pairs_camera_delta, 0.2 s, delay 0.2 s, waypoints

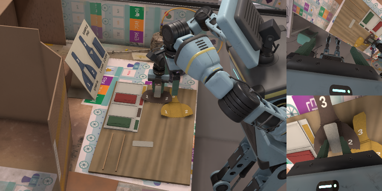R 80 -29 2241, -3 76 64, 99 11 -9, 35. L 100 -50 1481, -3 76 65, -16 -65 74, 110. Base. Camera 2251, 3 -76 -65

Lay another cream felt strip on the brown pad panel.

R: position x=-3 y=+22 z=+9 rotation rx=+0.0 ry=-0.1 rz=-0.1 grip=-4 | L: position x=+0 y=+0 z=+0 rotation rx=+0.0 ry=+0.1 rz=+0.0 | base forward=+1 left=+0 turn_left=+0.0
